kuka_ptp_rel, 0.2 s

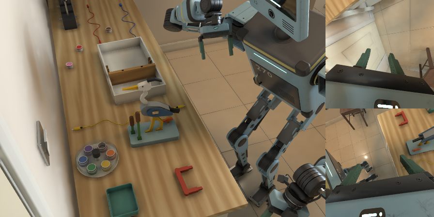R joints 108 57 -31 142 -69 88 25, 329 -154 297, 26 58 -77, 90 -43 -2, 110. L joints 90 53 -37 83 61 -83 57, 658 441 128, 50 -4 -86, -56 75 -36, 52. Torso joints 358. Base. Camera 1180 601 1079, -43 -57 -70, -80 60 0

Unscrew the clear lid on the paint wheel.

R: PTP_REL {A1 -0.06, A2 -0.06, A3 -0.09, A4 -0.11, A5 -0.11, A6 0.02, A7 -0.10}
L: PTP_REL {A1 0.06, A2 -0.12, A3 -0.04, A4 -0.23, A5 -0.05, A6 0.03, A7 -0.11}
SET_base({forward 2.1, left 1.6, turn_left -0.77})
